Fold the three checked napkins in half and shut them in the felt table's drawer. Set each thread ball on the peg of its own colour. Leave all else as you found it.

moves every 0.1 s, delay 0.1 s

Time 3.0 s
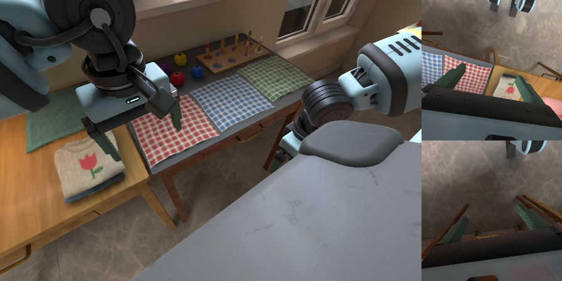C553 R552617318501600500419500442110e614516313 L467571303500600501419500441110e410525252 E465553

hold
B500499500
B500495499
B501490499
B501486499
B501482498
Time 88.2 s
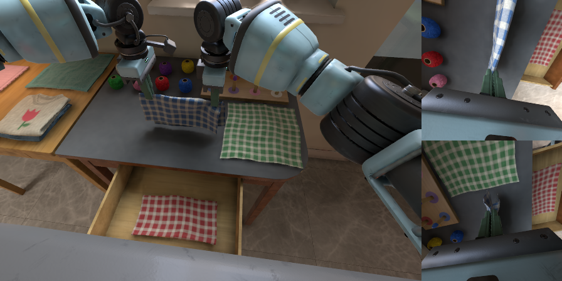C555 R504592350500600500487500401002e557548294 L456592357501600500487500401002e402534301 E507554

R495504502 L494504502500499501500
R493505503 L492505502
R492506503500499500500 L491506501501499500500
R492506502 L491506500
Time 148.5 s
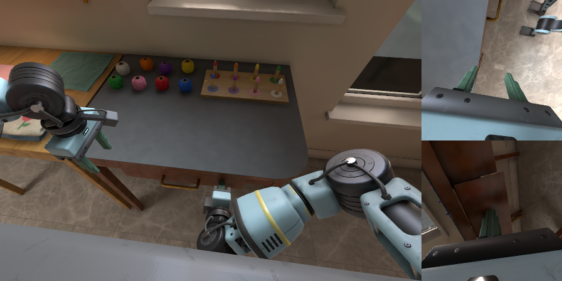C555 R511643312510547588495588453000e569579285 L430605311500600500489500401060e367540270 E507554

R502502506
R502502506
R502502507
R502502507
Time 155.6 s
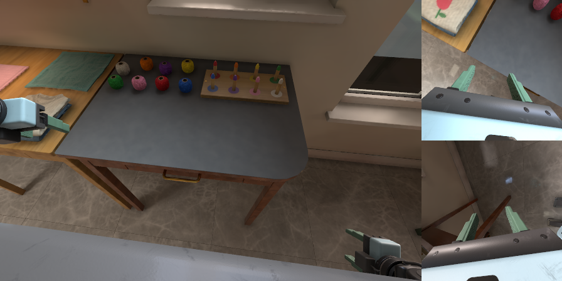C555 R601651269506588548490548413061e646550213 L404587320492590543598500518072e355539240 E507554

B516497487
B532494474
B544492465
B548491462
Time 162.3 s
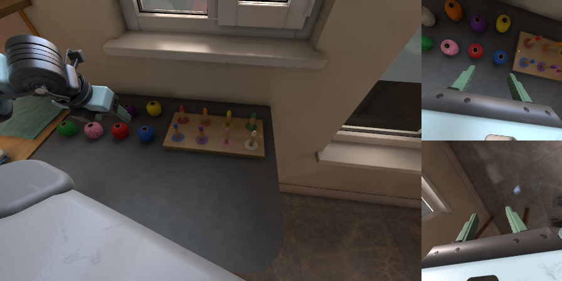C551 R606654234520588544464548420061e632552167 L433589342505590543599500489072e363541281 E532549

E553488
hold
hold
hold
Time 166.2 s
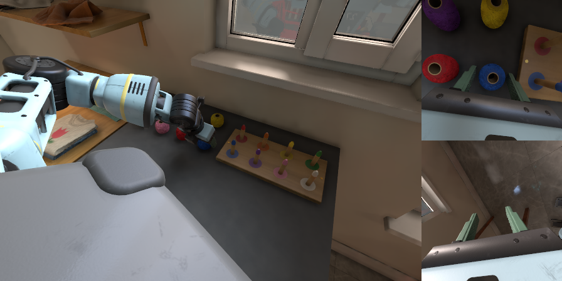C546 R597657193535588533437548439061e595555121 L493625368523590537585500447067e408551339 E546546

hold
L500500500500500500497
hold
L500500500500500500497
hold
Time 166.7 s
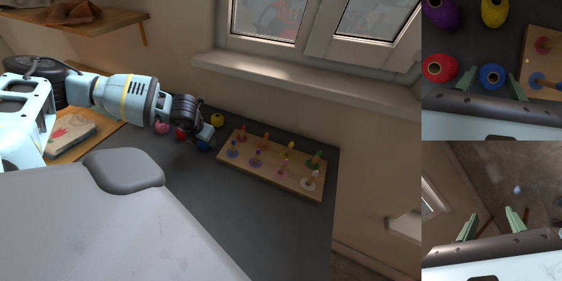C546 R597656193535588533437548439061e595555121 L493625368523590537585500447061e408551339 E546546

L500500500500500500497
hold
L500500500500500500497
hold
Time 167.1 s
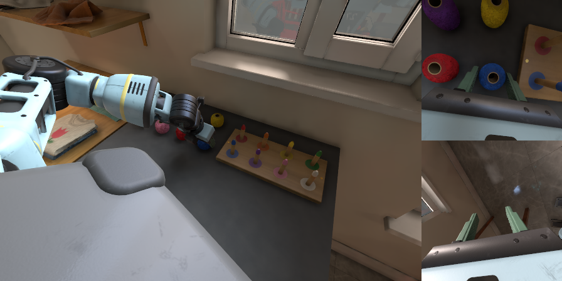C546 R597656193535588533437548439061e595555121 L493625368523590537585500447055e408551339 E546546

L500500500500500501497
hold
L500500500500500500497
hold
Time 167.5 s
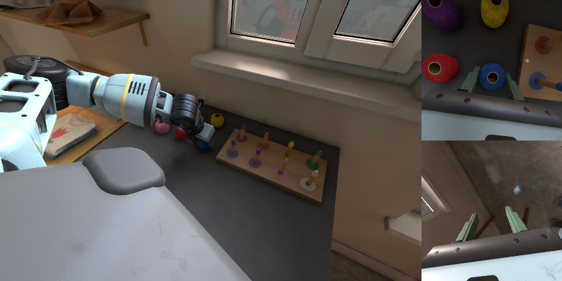C546 R597656193535588533437548439061e595555121 L493625368523590537585500447051e408551339 E546546

L500500500500500500497
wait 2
L500498500
L500494500
L500488500
L500483500
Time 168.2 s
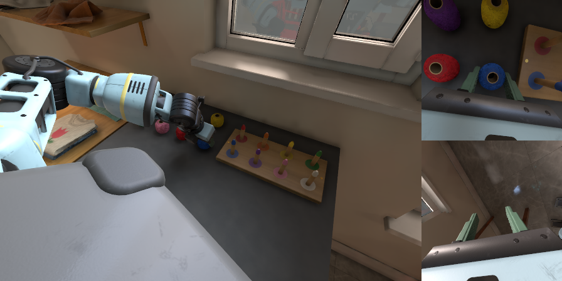C546 R597656193535588533437548439061e595555121 L493623368523590537585500447051e408550339 E546546

L501477500
L502473499
L505471498
L507472496500501500500
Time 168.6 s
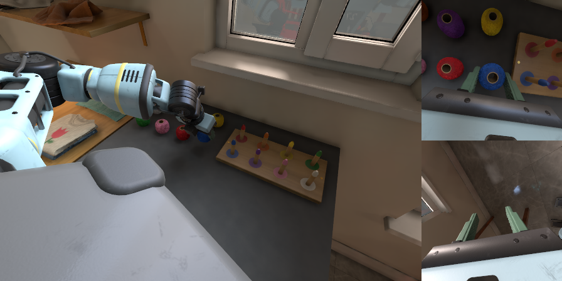C546 R597656193535588533437548439061e595555121 L493613368522590537585500447051e406548339 E546546

L508472496
L508474496500501500500
L511481495500505500500
L513488494500509500500
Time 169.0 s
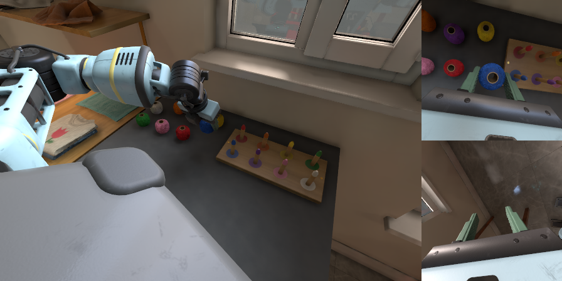C546 R597656193535588533437548439061e595555121 L497601366523590537584500445051e408546340 E546546

L514494493500513500500
L515499492500515499500
L515501492500516499500e504497502
L515500492500516500500
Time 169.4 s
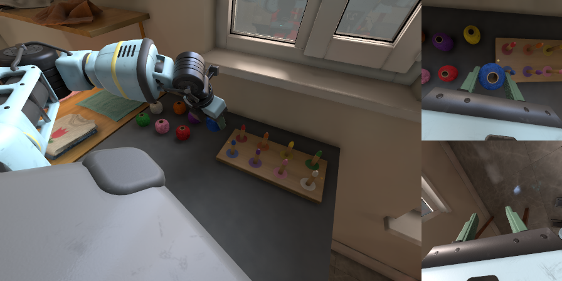C546 R597656193535588533437548439061e595555121 L504599363531590531571500430051e410545341 E546546

L515499492500516500500
L515500492500516499500
L516500492500515499500
L515501492500514500500
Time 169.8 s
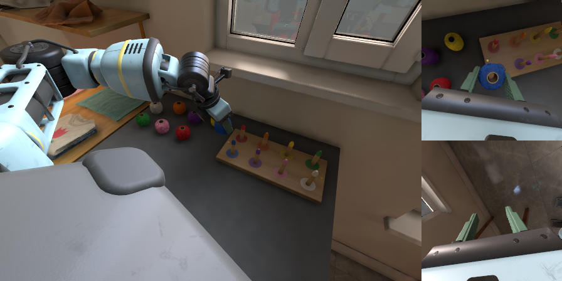C546 R597656193535588533437548439061e595555121 L510599359538590523552500414051e414545342 E546546

L514503492500510500500
L512504493500505500500
L509504496
L506503498
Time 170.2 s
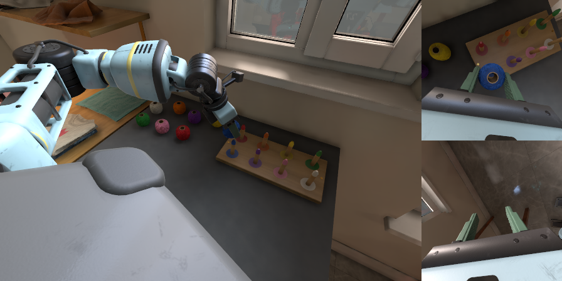C546 R597656193535588533437548439061e595555121 L516600356540590518540500408051e418546343 E546546

hold
L501500499500501500500
hold
L500500500
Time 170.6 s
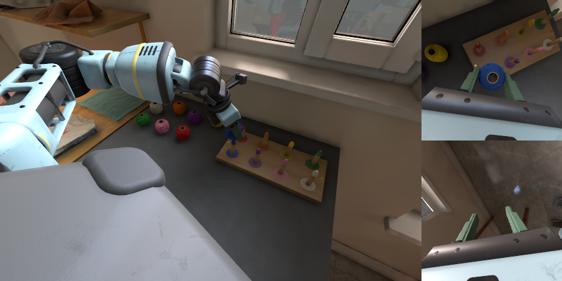C546 R597656193535588533437548439061e595555121 L517601356540590517540500408051e419546344 E546546

hold
L500501500
L501502500
L502503500
L502503500
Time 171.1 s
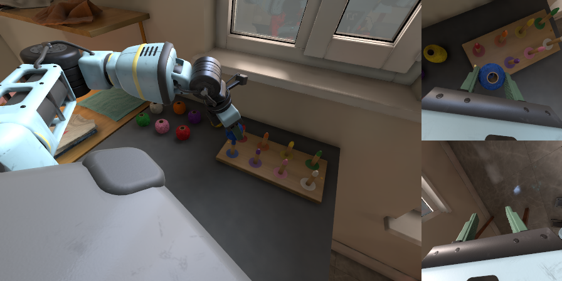C546 R597656193535588533437548439061e595555121 L518602356540590517540500408051e419546344 E546546

L501504500
L500505500
L500506500
L500506500
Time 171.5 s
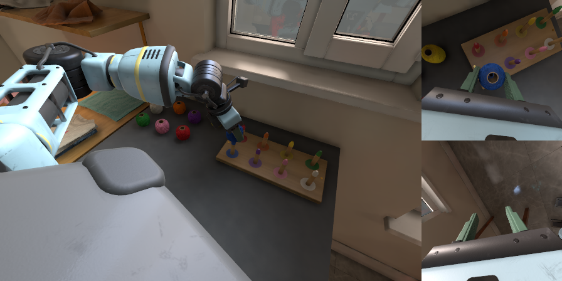C546 R597656193535588533437548439061e595555121 L518604356540590517540500408051e420547344 E546546

L500505500
L500505500
L500505500
L500505500
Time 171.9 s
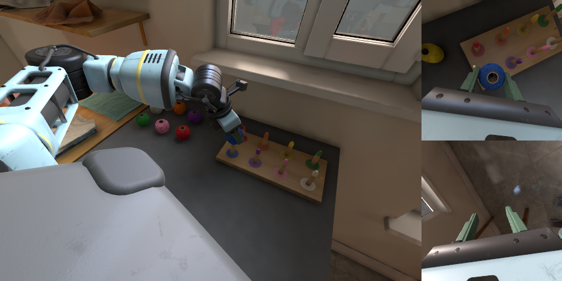C546 R597656193535588533437548439061e595555121 L518606356540590517539500408051e420548344 E546546

L500505500
L500506500
L500506500
L500505500
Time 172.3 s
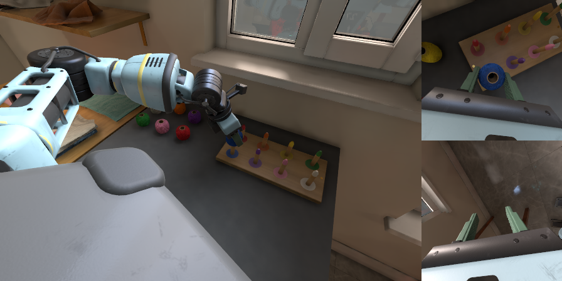C546 R597656193535588533437548439061e595555121 L518609356540590517539500408051e420549344 E546546

L500505500
L500506500
L500506500
L500505500
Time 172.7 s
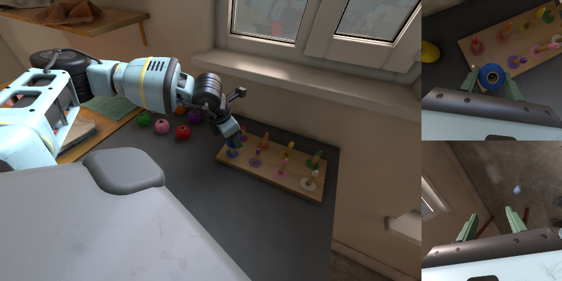C546 R597656193535588533437548439061e595555121 L518611356540590517539500408051e420549344 E546546

L500505500
L500505500
L500505500
L500506500
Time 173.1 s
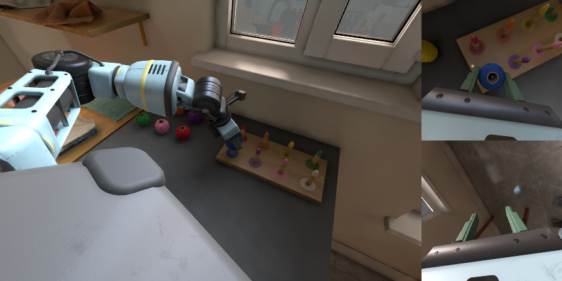C546 R597656193535588533437548439061e595555121 L518613356540590517539500408051e420550344 E546546

L500506500
L500505500
L500505500
L500505500
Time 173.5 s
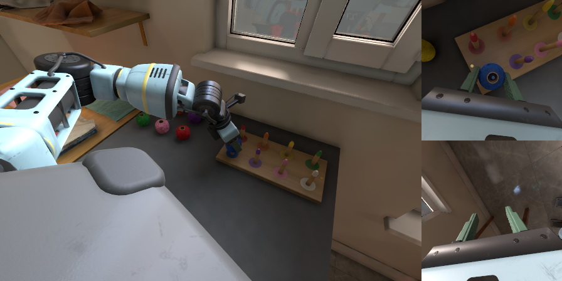C546 R597656193535588533437548439061e595555121 L518616356540590517539500408051e421551344 E546546

L500505500
L500506500
L500506500
L500505500
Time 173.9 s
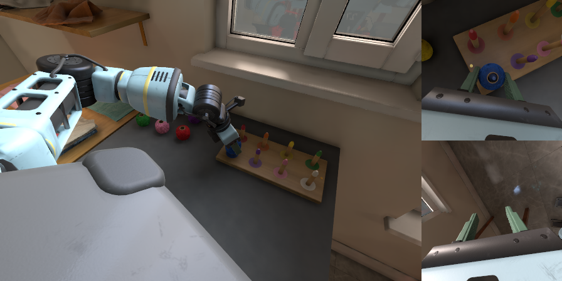C546 R597656193535588533437548439061e595555121 L518618356540590517539500408051e421552344 E546546

L500505500
L500505500
L500503501
hold
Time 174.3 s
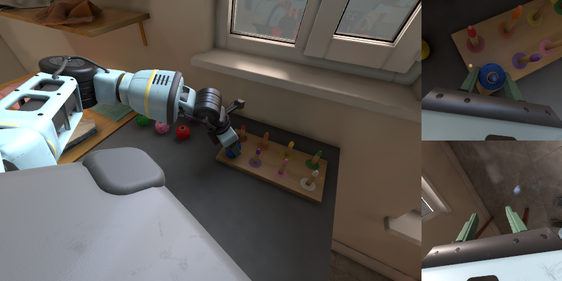C546 R597656193535588533437548439061e595555121 L518620356540590517539500408051e421553344 E546546

L500500500
hold
L500500500500499500513
hold
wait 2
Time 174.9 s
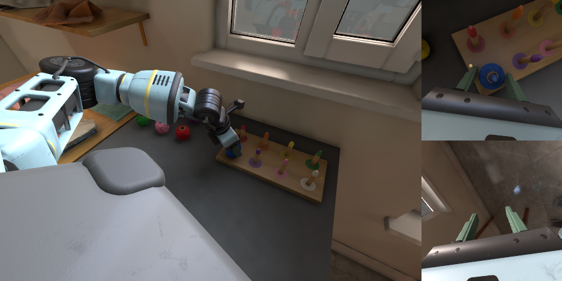C546 R597656193535588533437548439061e595555121 L518620356540590518540500408064e421553344 E546546

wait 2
L500497500
L500494500
L500488500500501500500
L500481500
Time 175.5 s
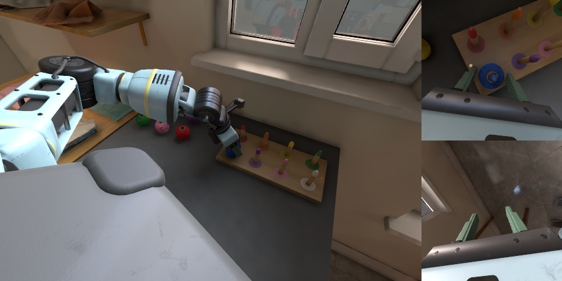C546 R597656193535588533437548439061e595555121 L518618356540590518540500408064e421552344 E546546

L499474500
L497471501
L493470504
L488473506499499500503
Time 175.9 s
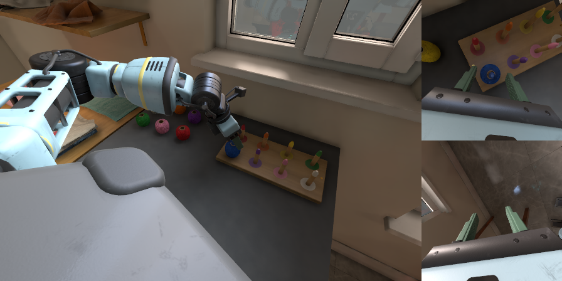C546 R597656193535588533437548439061e595555121 L517607356540590517539500408064e418548343 E546546

L483482508499494500500
L478492511500489500500
L475497513500486500500
L473500514500484500500
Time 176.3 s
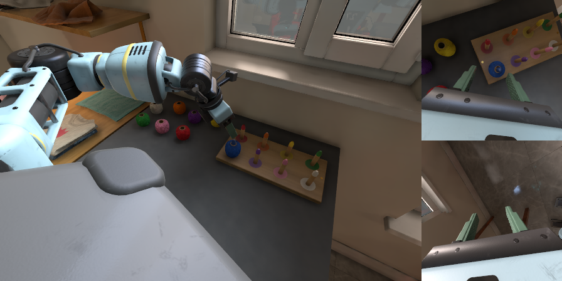C546 R597656193535588533437548439061e595555121 L509600360538590522550500413067e410547340 E546546

L472501514500484500500
L472501514500484500503
L473501514500484501500
L473501514500484501500
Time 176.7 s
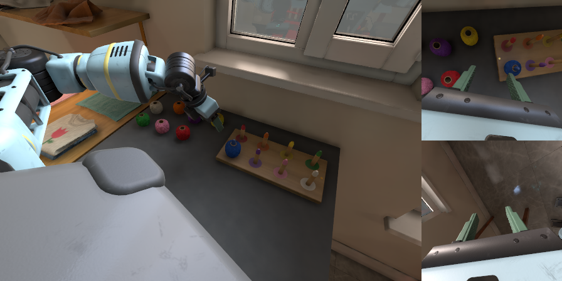C546 R597656193535588533437548439061e595555121 L496600367532590530570499428070e403546337 E546546

L472501514500483500500
L472502513500484500500
L473504512500486500500
L474508512500488501503
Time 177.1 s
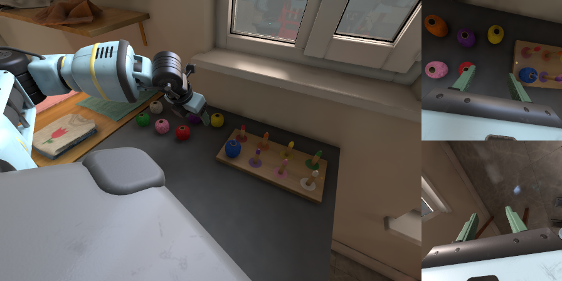C546 R597656193535588533437548439061e595555121 L484601373523590537585499447070e396546333 E546546

L477514511500493501500
L480520510500498500500
L483520508
L488515506
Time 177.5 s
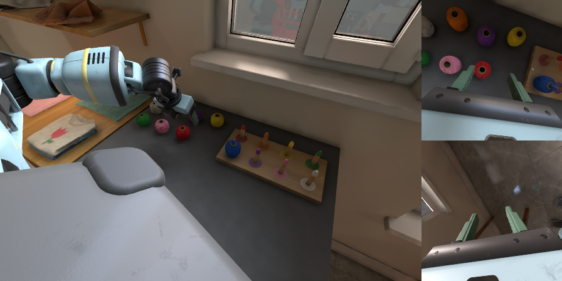C546 R597656193535588533437548439061e595555121 L474608377520590539589500455073e392546329 E546546

L492510504
L495506502
L498503501
L499501501500499500500
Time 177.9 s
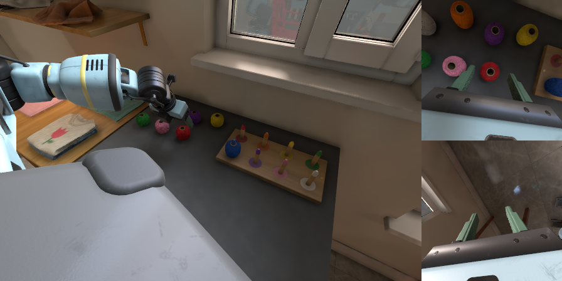C546 R597656193535588533437548439061e595555121 L471612379520590539589500455073e391546329 E546546

L500500500
hold
hold
L500501500
L501503501500500500497
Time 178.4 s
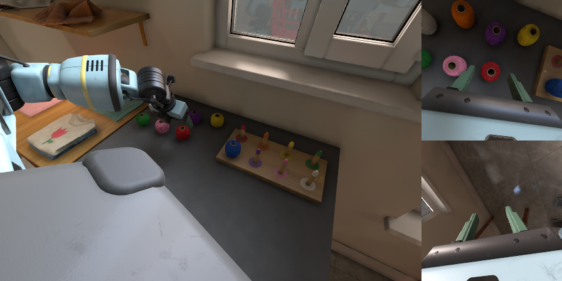C546 R597656193535588533437548439061e595555121 L471612379519590539590500456073e391546329 E546546

L501507502
L501509502
L502512502
L502515502
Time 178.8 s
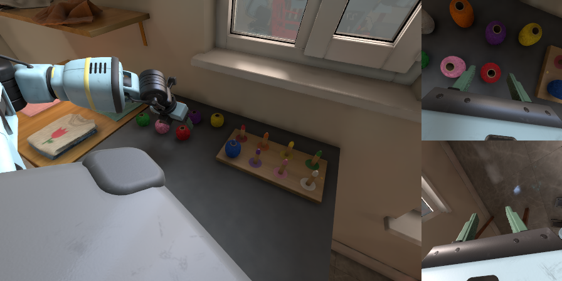C546 R597656193535588533437548439061e595555121 L471615380519590539590500456070e392546330 E546546

L501517502
L501517502500500500496
L500514500
L500510500
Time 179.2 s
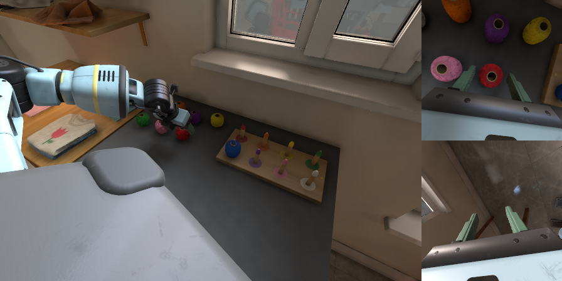C546 R597656193535588533437548439061e595555121 L472622380519590539590500455066e394548331 E546546

L499507500
L500504500
L500502500
hold
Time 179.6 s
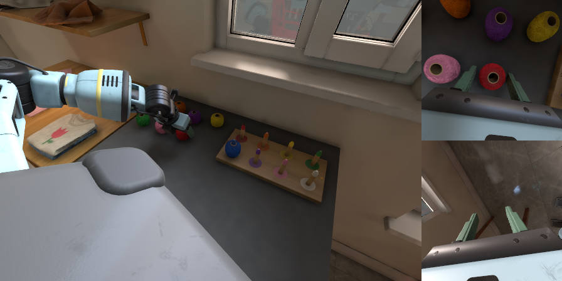C546 R597656193535588533437548439061e595555121 L472625380519590539590500456066e395548331 E546546

L500500500
hold
L500500500500500500497
hold
hold
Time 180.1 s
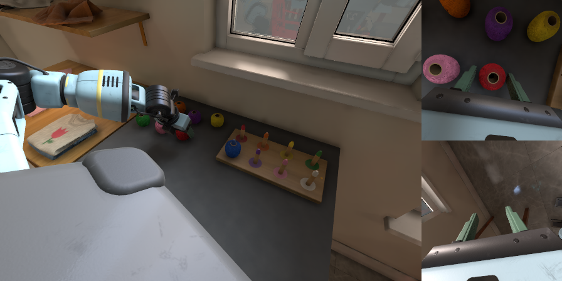C546 R597656193535588533437548439061e595555121 L472625380519590539590500456063e395548331 E546546

L500500500500500500497
hold
L500500500500500500497
hold
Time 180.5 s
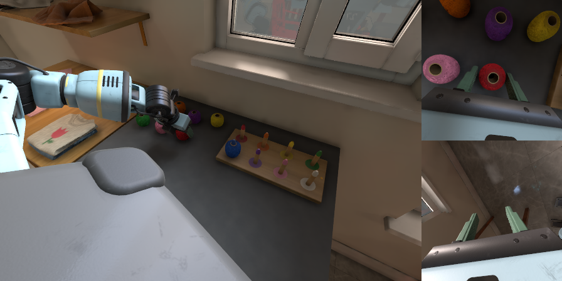C546 R597656193535588533437548439061e595555121 L472625380519590539590500456057e395548331 E546546

L500500500500500500497
hold
L500500500500500500497
hold
hold
L500500500500500500497
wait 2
L500497500
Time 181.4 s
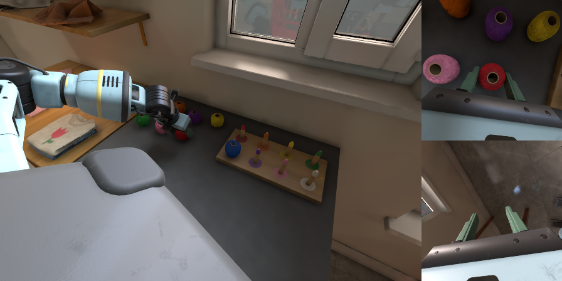C546 R597656193535588533437548439061e595555121 L472625380519590539590500456053e395548331 E546546

L500494500
L500488500
L501483500
L501477500
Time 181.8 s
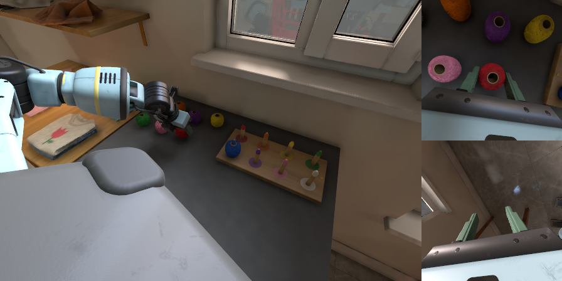C546 R597656193535588533437548439061e595555121 L472620380519590539590500456053e394547331 E546546

L503473500
L506470499
L508471499
L509472499
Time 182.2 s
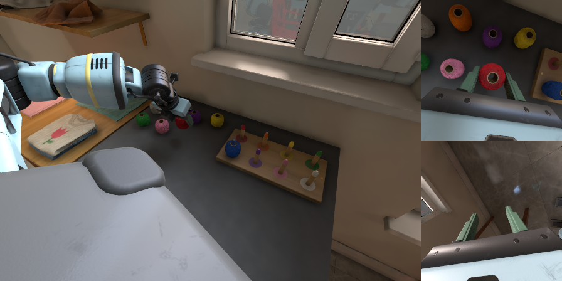C546 R597656193535588533437548439061e595555121 L474607380519590539590500456053e393546330 E546546

L511474499500502500500
L516481499500505500500
L522489498500508500500
L528495497500511500500
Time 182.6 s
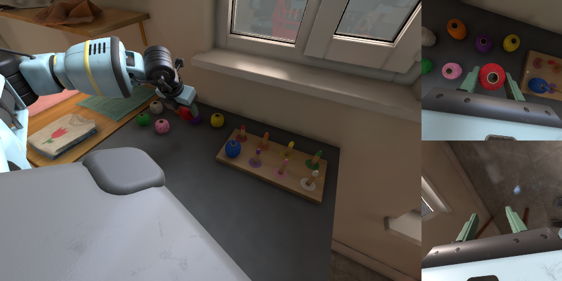C546 R597656193535588533437548439061e595555121 L481599379522590537586500449053e397546333 E546546

L531499497500512500500
L531500497500512500500
L531500496500513500500
L531500497501513500500e519501510
